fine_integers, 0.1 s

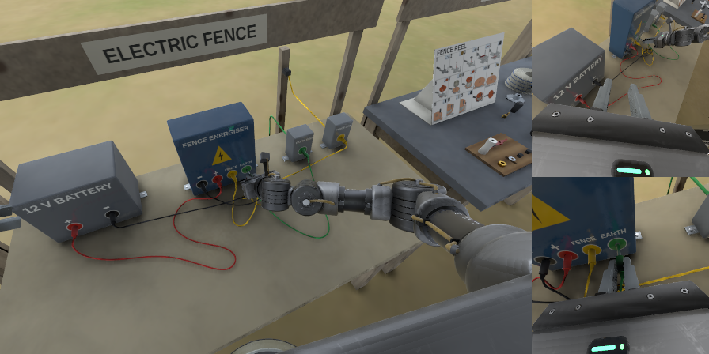R 637 -102 58, 80 15 -59, 18 -98 0, 12. L 458 374 299, 50 -64 -58, -79 -61 -1, 30. Base. Camera 125 -19 681, 62 -16 -77, -25 -97 0
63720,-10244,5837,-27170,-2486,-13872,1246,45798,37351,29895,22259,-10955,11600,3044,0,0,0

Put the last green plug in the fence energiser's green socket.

64266,-10159,5922,-27171,-2499,-13871,38,45776,37329,29914,22259,-10956,11601,3044,15,0,-1
